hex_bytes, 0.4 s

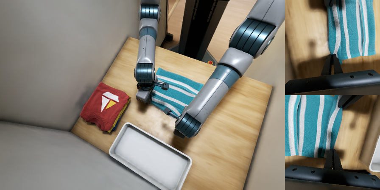R -62 773 235, -2 99 -13, -45 -13 -89, 3. L 106 793 133, 6 97 24, 44 -24 86, 9. Camera 812, -12 94 33, 99 12 0

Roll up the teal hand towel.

800800800800800800FDF802810805800800800F27
